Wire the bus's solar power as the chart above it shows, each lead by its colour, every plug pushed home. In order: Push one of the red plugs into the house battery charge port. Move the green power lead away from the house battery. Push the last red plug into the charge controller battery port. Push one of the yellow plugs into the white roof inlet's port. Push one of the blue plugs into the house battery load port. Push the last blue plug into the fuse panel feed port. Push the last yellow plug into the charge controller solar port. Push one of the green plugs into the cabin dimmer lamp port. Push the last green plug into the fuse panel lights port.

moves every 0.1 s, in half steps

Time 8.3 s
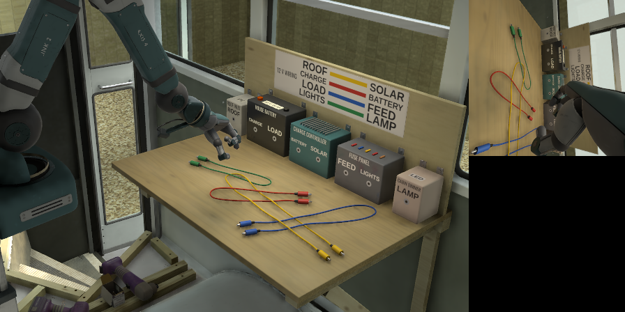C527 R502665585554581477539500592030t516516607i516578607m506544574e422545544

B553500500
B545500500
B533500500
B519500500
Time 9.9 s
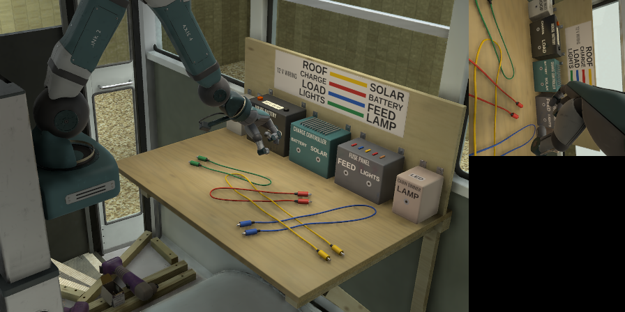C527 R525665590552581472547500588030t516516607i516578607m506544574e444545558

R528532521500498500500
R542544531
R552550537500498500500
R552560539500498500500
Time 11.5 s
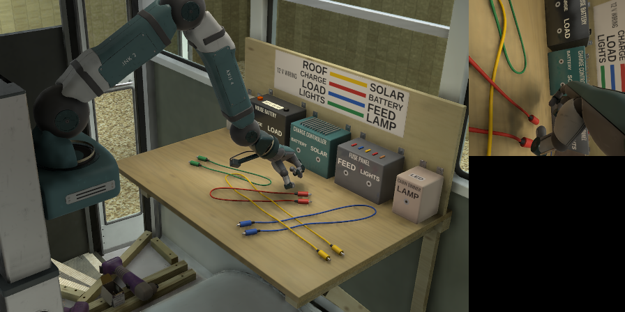C527 R543695601553581474545500589030t516516607i516578607m506544574e471571572

R509514494503506504500t501509499i500495500
R520528488503510507500
R522536488503508506500t500504499
R517536491503506504500t500501500i500495500
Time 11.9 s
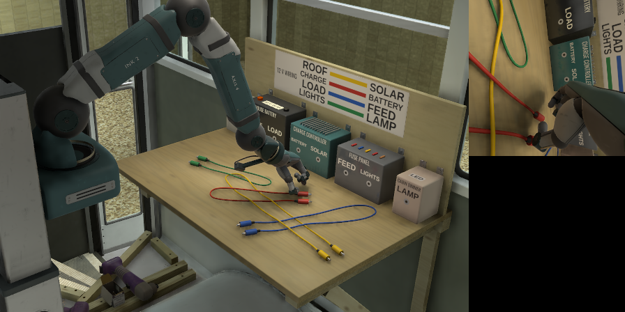C527 R546700600548583473549500587020t517523606i517573607m506544574e474575571

R507528497
R502520500i500497500
Rt501503500
Rt501503499i501497499m500500499
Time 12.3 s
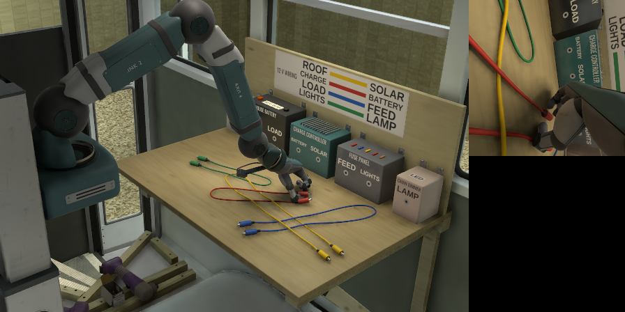C527 R547704599547584472551500586019t516522607i517570607m506544574e476579572

R500504500t501507498i501492498m500500497
Rt501509497i501491497
R500504502i501493498m500500497
Rt501497501i499506502m500500502
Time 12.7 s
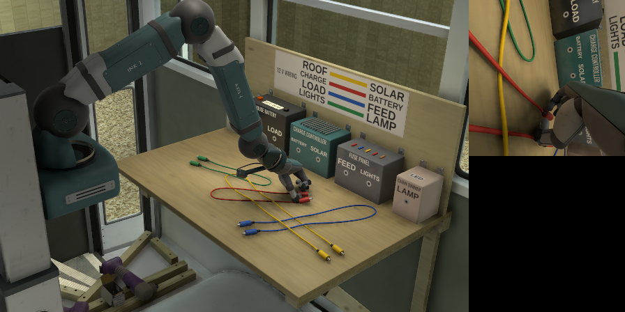C527 R547704599547584472551500586009t516529605i518562605m506544571e476579572

Rt501494503
Rt501493503i499507502m500500502
Rt501495502i499504502m500500501
Rt501503501i500497501m500500501
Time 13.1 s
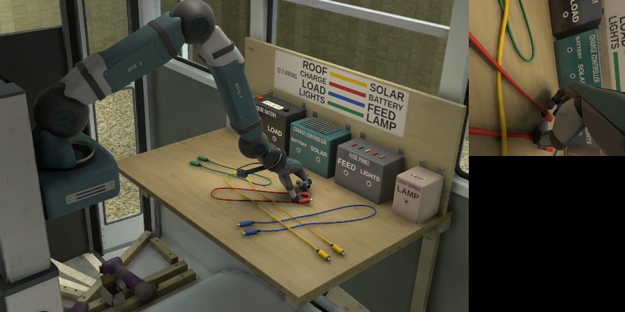C527 R548704599547584472551500586016t516525606i517568607m506544573e476579572

R500502500t501504500
Ri500496501
R500502500t501504499i501495500
Rt501503500i501495500
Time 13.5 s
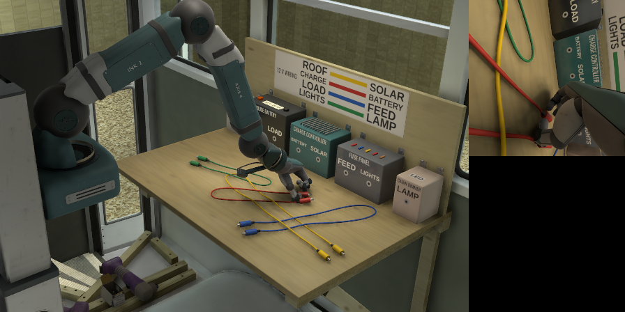C527 R548704599547584472551500586010t517529606i518564608m506543574e476579572

Ri501495500
Rt500502500i500495500
Rt500503500i500495500
Rt500503500i500495500
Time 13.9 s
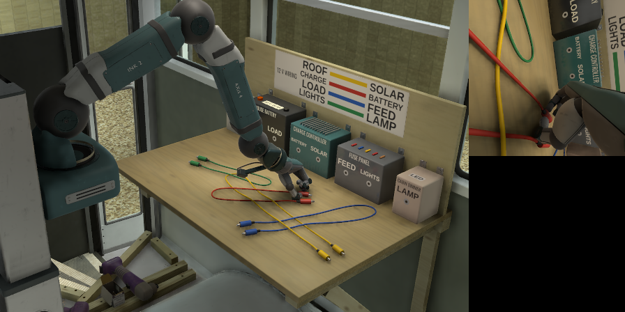C527 R548704599548584472551500586005t517532606i518559608m506543574e476579572

Rt500501499i500498499
Rt501507496i502492496m500500498
Rt502513492i503487491m500500497
Rt502515492i503486491m500500497
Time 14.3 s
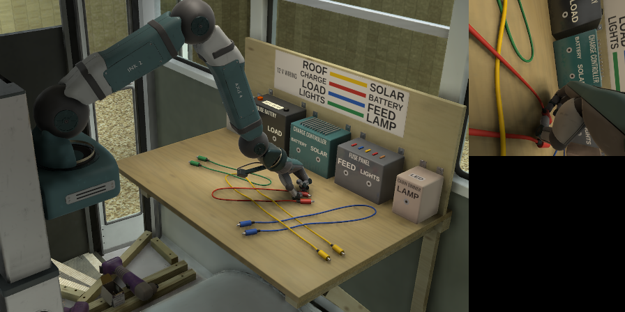C527 R548704599548584472551500586002t518534605i519558607m506544572e476579572

Rt501516493i503484491m500500497
R500500498m500500497
R500496498i503484490m500500497
R500490500m500500497
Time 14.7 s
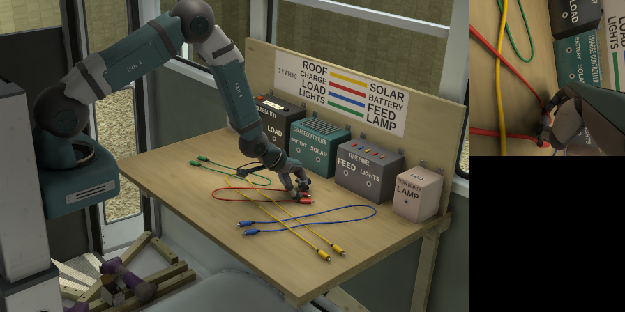C527 R547704599547584472551500586002t518534606i519558608m506544569e476578572

R498480502t501512493i503486491m500500497
R497474505t501507496i501490494m500500497
R495474507t500505497i501491495m500500497
R498478509500498502500t500506497m500500497
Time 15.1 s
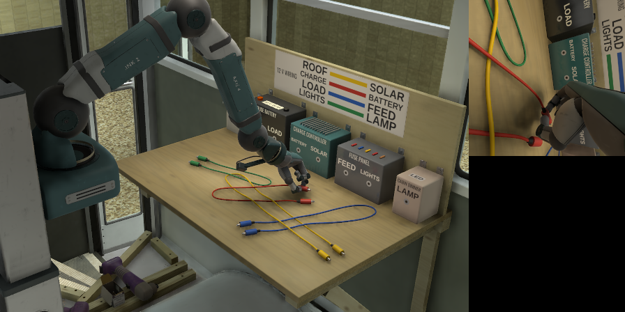C527 R547699600547584473550500586002t518534606i518558608m506544565e473575571

R499486508m500501498
R499492504
hold
R500500500
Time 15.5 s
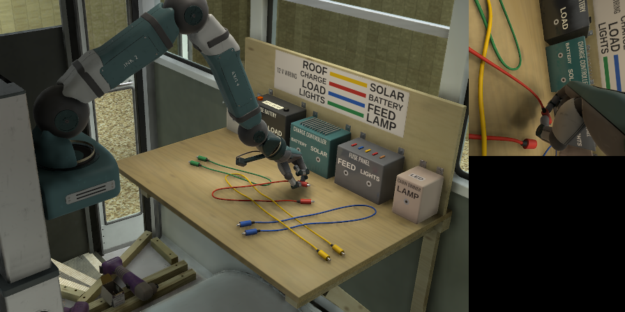C527 R547697601547584473550500587002t518534606i518558608m506545563e472573571

hold
hold
hold
R488496521496492501500
R474494544490482502500
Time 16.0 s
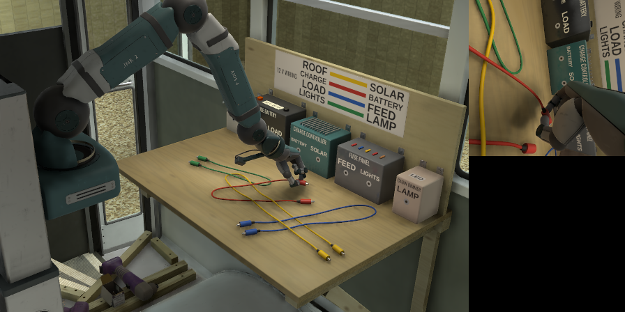C527 R545697604548584473546502589002t518534606i518558608m506545563e472573572

R461494562484474503500
R451494574480466504500
R446494579476460504500
R444494580474458503500
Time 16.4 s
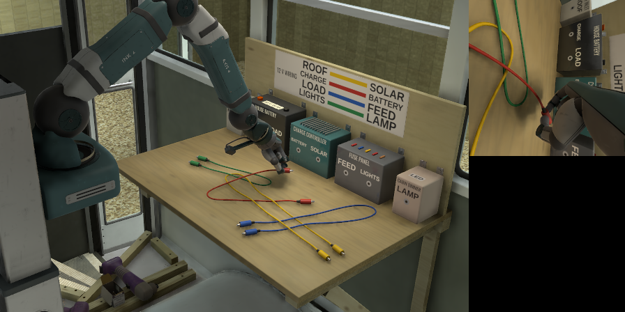C527 R535695620553580473521518596002t518534606i518558608m506545563e466571579

R445494577474456503500i502491494
R447496575474456503500
R448496573474458503500t500507497i502490493
R448496573474458505500t500506498i502491495
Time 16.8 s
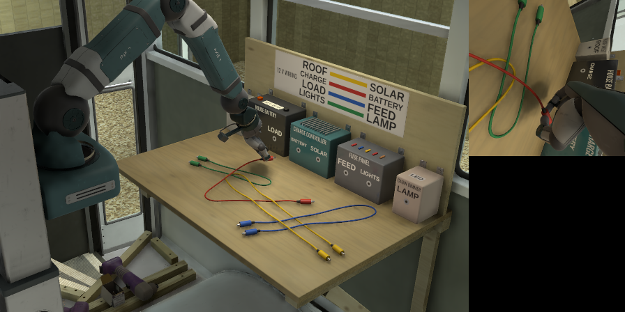C527 R524694636560576476489537592002t518534606i518558608m506545563e460570587

R447496575476456502500t500506497i502490494
R448496579476454502500
R448496583478456502500t500508496i501489493
R451496586480458502500t501510496i502488492
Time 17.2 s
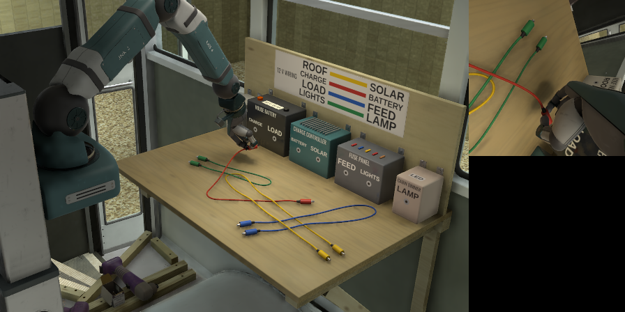C527 R515693651565574483463551578002t518534606i518558608m506545563e454573595

R458498589484464501500t501512494i503486490
R466498590490470500500t501514493i503485489
R481498583494480501500t501515492i502484488
R495498570498490500500i502484488
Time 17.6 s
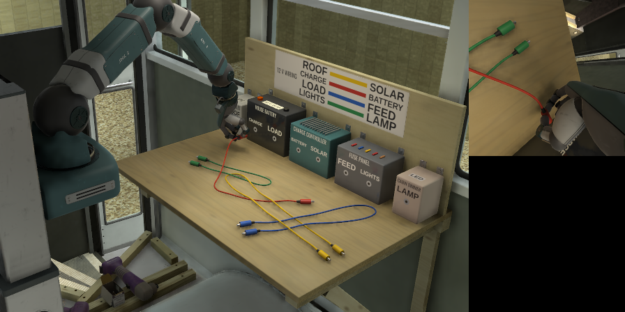C527 R508692672568573492446557562002t518534606i520558608m506545563e451580603

R508500551t501516492i502482488
R514502532
R509500517
Rt502515493i503484489m500501499
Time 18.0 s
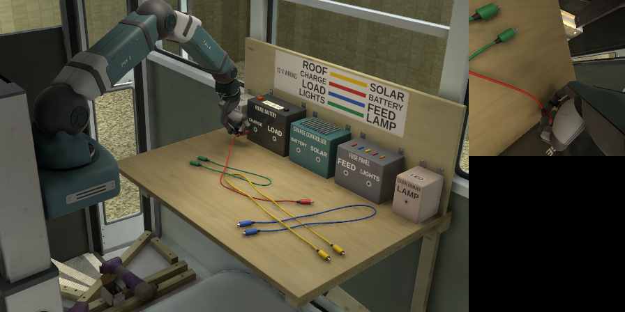C527 R510693678568573493445557561002t517534606i519558609m506545563e451586607

R500500500t501510495i502487491
Rt501507497i502490493
hold
hold
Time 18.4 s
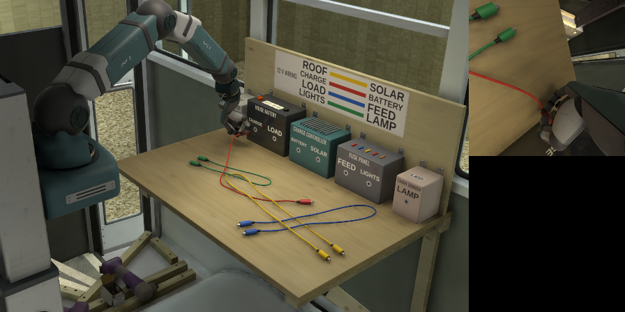C527 R510693678568573493445557561003t518534606i520557608m506546562e451586607

hold
R502500502500504502500
R507500505499508504500
R512502510499510506500
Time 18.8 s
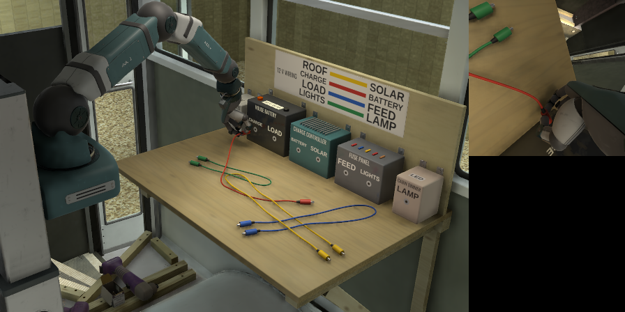C527 R511693679566575490446556563003t518534606i520557608m506546562e452588607

R514502512499512506500
R512502508499510504500
R509500506
R507500505
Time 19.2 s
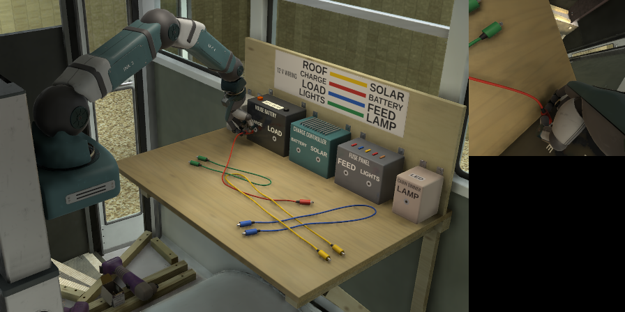C527 R513693680563576486449555566003t518534606i520557608m506546562e453592608

R505498505
R505500503
R502504502
R502506502
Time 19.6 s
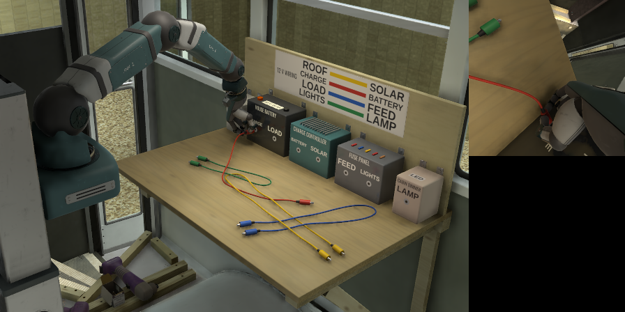C527 R514693681563576486449555566003t518534606i520557608m506546562e454594609

hold
R505502503t501508497i501490493
R505498503t501509496i501488492
R507498503t500511495i501487491
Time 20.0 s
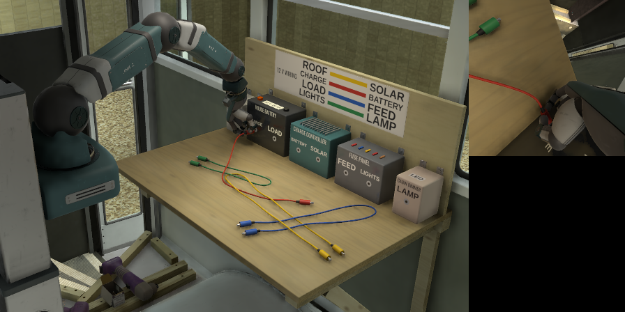C527 R514694681563576486449555566003t519534606i521557608m506546562e454594609

R507498505t500513494i501486490
Rt500515493i501484489
Rt501516492i503483488
Ri503483488
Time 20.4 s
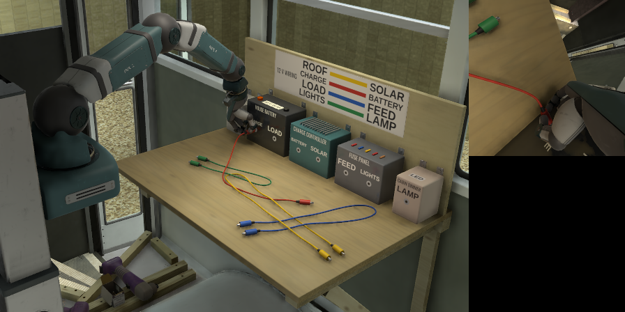C527 R514694682563576486449555566003t519534606i519557608m506546562e454595609

hold
hold
R509496502500502500500t500518491i504482487
R513496504i504481486
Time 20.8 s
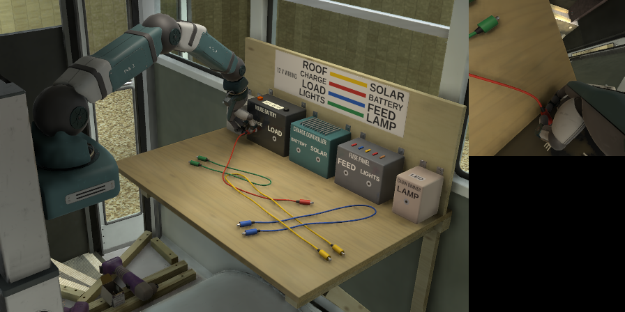C527 R515694682563576485449555566002t520534606i519557608m506546562e454595609

R515494505t500519490
R518492507
R520492509502502500500
R518492509
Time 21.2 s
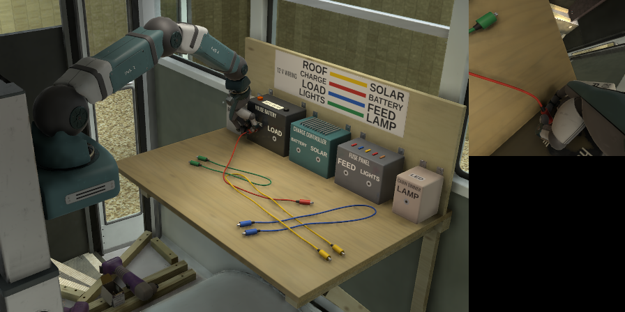C527 R516693683563576485449555566002t520535606i519558608m506546562e455597609

R515488505502502500500
R516486507t501518489i504481487
R514490510
R512494510
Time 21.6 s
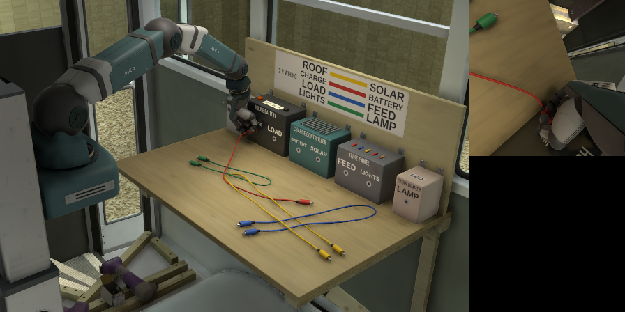C527 R516693682563576485449555566001t520535606i519558608m506546562e455598609

R514496508
R514498508
R515496505
R517494503
R515492505
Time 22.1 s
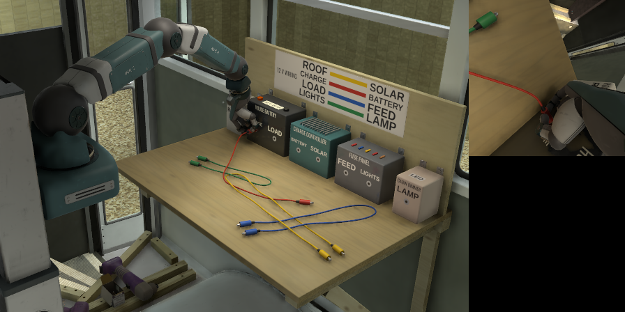C527 R516693682563576485449555566001t520535605i518558608m506546562e455598609

R511494506
R507494505
R502496502
R498498498502500500500
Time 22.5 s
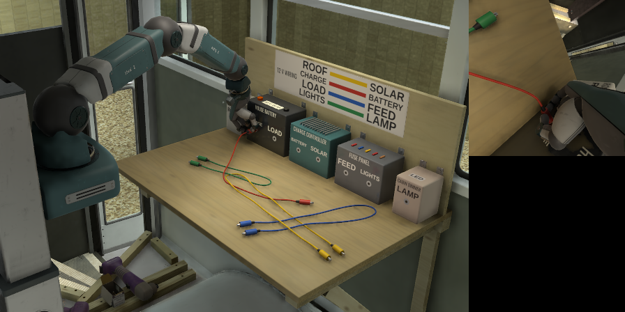C527 R516693682563576485449555566001t519535605i518558609m506546562e455597609

R496500499
R498500498
R498500498
hold
R498500498
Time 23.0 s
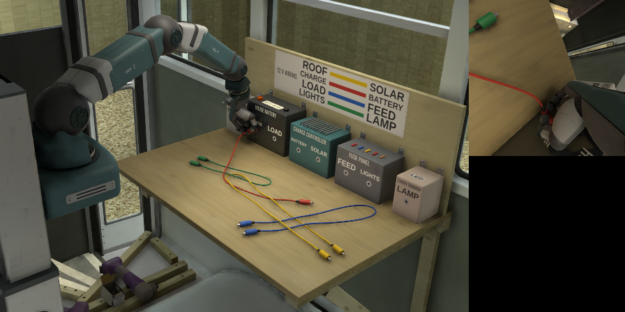C527 R516694682563576485449555566001t519535606i518558609m506546562e455596609

hold
hold
Rt501510495i502489494
Rt500501500i500499500
Rt500498500i500502500
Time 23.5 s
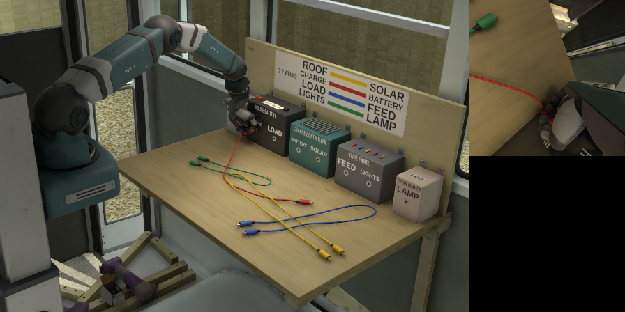C527 R516693682563576485449555566003t518534606i518558609m506546562e454596609

Rt500496501i499504500
Rt499490499i499512499m500499503
Rt498479501i498520498m500498507
Rt497484501i498516499m500498507
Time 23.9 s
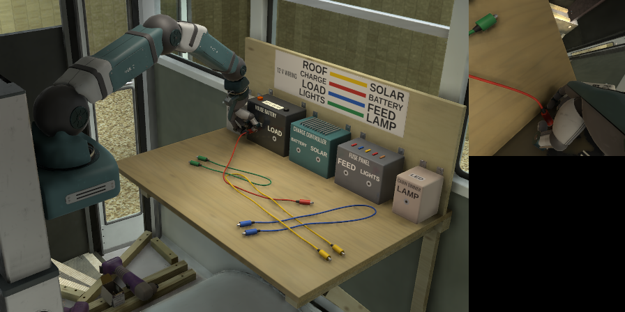C527 R515694682563576485449555566024t517519607i517574608m506544567e454596609

Rt498491500i499509499m500499507
Rt500499500m500500505
Rt500501500m500500504
hold
hold
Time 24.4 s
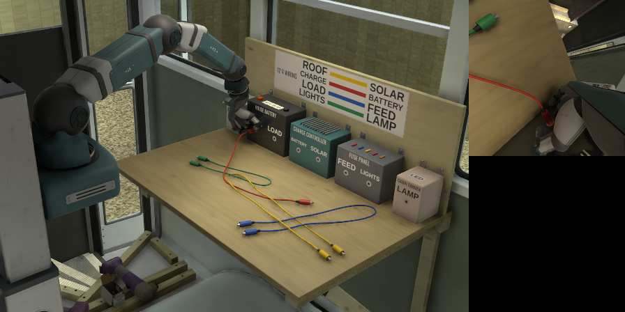C527 R515694682563576485449555566030t516516607i516579607m506543573e454596609

R495490495m500500501
R483472487500498500500
R480460469504510501500
R488460445511532506500
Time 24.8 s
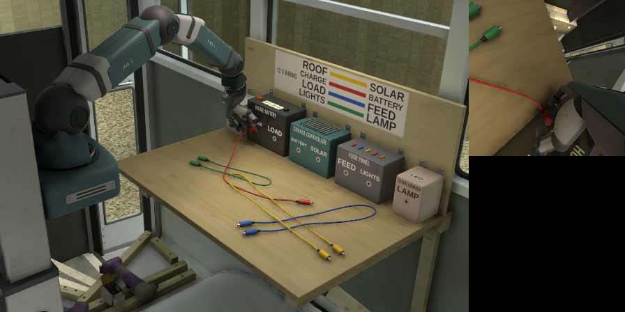C527 R513689679563576485451554568030t516516607i516579607m506543574e453588607

R497468431516550509500
R504476432520558510500
R509484439522558510500
R510488443523558512500
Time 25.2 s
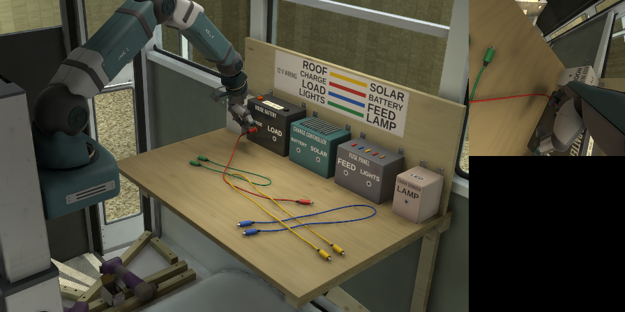C527 R512684666550583475476541588030t516516607i516579607m506543574e452574598

R510492445525558512500
R511492447525558512500
R511494449527558511500
R511496451527556513500
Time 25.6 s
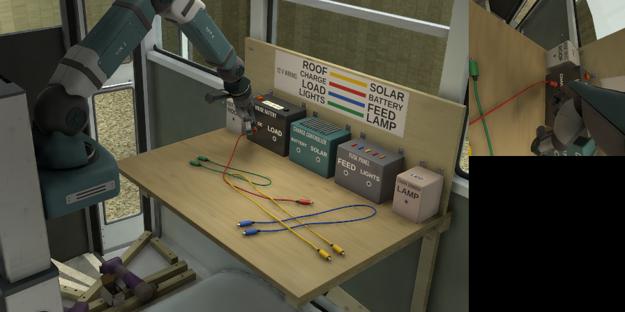C527 R514682653529592474519521596030t516516607i516579607m506543574e453567591

R512498453527556513500
R513500451529556513500
R513500451531554513500
R511500451531554513500
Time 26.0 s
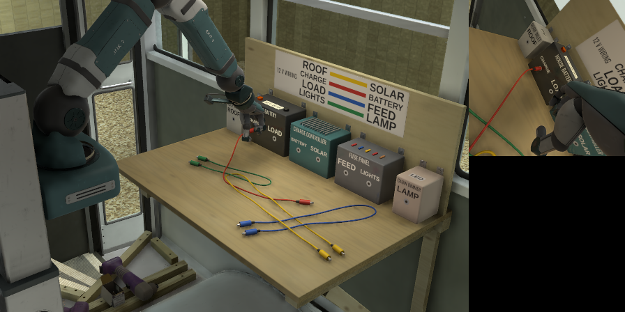C527 R515682643511599487556504582030t516516607i516579607m506543574e454562584

R511502451531554513500
R511504451533552512500
R513504451533552512500
R515506448535552512500
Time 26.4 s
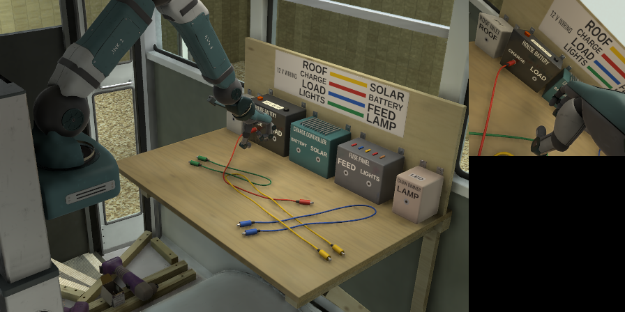C527 R517683634501599510584494553030t516516607i516579607m506543574e455560579

R514510446535552512500
R514512446537552511500
R514518444537550511500
R516522442539550511500
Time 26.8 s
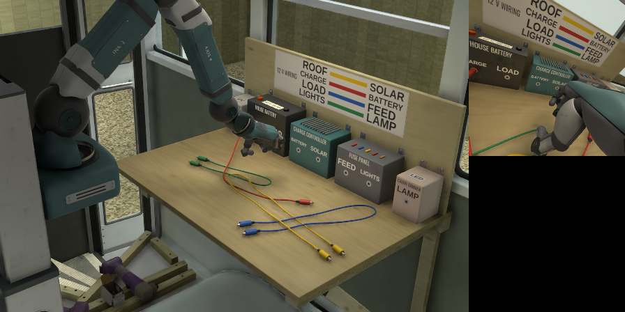C527 R520685623501593537599493515030t516516607i516579607m506543574e459561575

R518532442536548510500
R520548443534542508500
R519552458523530506500
R512548479511514502500
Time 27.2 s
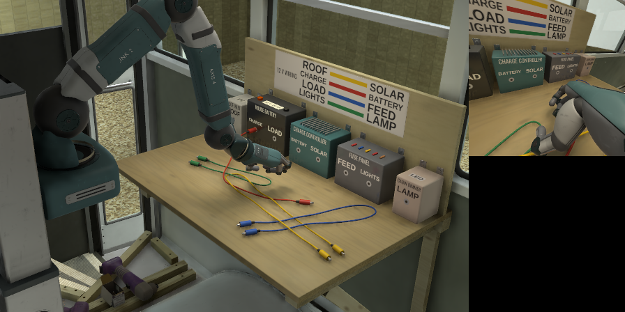C527 R524694613510581557599500483030t516516607i516579607m506543574e468569574

R505532493
R502514498
R502502500500500500500
hold
